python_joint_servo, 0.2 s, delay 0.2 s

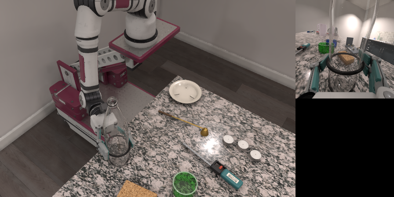R joints 78 57 6 104 125 73 4, 621 -573 995, 93 -38 -3, -37 -92 14, 82. Torso joints 441. Camera 986 -895 1752, -41 54 -74, 79 61 0
arm.servo_j([1.359, 1.000, 0.102, 1.814, 2.177, 1.279, 0.078])
arm.gripper.move(0.082)
torso.move(0.441)

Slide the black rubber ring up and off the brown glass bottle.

arm.servo_j([1.374, 0.994, 0.121, 1.819, 2.167, 1.268, 0.167])
arm.gripper.move(0.070)
